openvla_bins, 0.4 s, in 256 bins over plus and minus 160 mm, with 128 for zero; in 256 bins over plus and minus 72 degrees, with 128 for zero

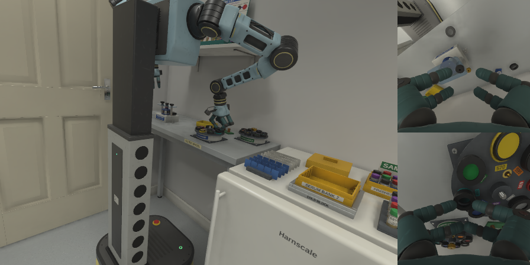R 118 -13 998, 11 92 38, -55 -26 79, 22, tips 19 -18 110, 19 20 110, -19 7 104, -19 -7 104. L -286 -293 1336, 6 96 29, -24 -27 93, 34, tips 19 25 109, 19 -25 109, -19 -24 109, -19 25 109. Base. Camera 1130, 11 -96 -25

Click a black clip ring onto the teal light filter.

128 130 129 128 128 128 16 128 128 128 128 128 128 128 128 128 128 128 128 128 128 128 128 128 128 76 128 128 128 128 128 128 128 128 128 128 128 128 128 128 128
